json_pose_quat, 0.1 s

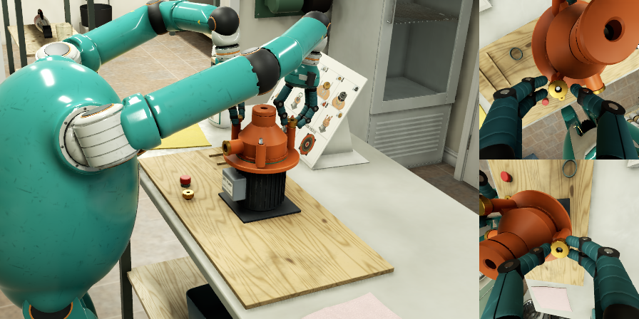R 539 -44 231, -19 -1 -98, 98 -1 -19, 21, tips 0 -20 145, 12 18 146, -12 19 146. L 419 24 231, 10 -16 -98, -50 -86 9, 35, tips 0 26 146, 12 -26 147, -12 -26 147. Base. Camera -228 -1359 813, 39 82 -42, 91 -42 4
{"right": {"position": [0.539, -0.044, 0.231], "rotation": [0.065, -0.708, -0.700, 0.071], "gripper": 0.021, "thumb": [0.000, -0.020, 0.145], "index": [0.012, 0.018, 0.146], "middle": [-0.012, 0.019, 0.146]}, "left": {"position": [0.419, 0.024, 0.231], "rotation": [0.067, 0.962, -0.255, 0.068], "gripper": 0.035, "thumb": [0.000, 0.026, 0.146], "index": [0.012, -0.026, 0.147], "middle": [-0.012, -0.026, 0.147]}, "base": [0.000, 0.000, 0.000]}

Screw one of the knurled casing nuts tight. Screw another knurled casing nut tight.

{"right": {"rotation": [0.066, -0.708, -0.699, 0.073], "gripper": 0.007, "thumb": [0.000, -0.011, 0.142], "index": [0.012, 0.013, 0.145], "middle": [-0.012, 0.013, 0.144]}, "left": {"position": [0.420, 0.023, 0.231], "rotation": [0.078, 0.996, -0.010, 0.050], "index": [0.012, -0.025, 0.147], "middle": [-0.012, -0.025, 0.147]}}
